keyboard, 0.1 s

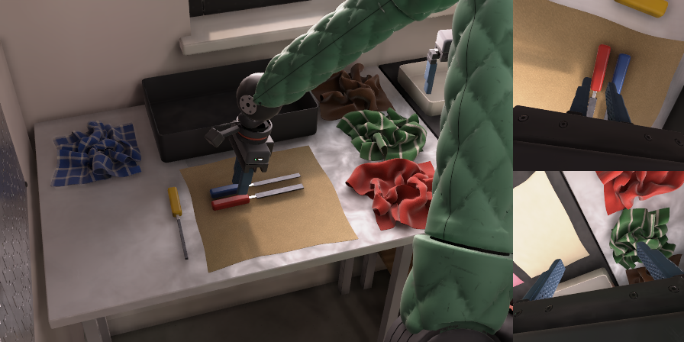R 416 758 1138, 0 100 0, -100 0 -9, 110. L -33 889 979, -19 98 -6, -30 0 95, 24. Camera 943, 0 66 75, 100 0 0

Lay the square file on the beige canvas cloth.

L> a3 r1 s1 e2 z18
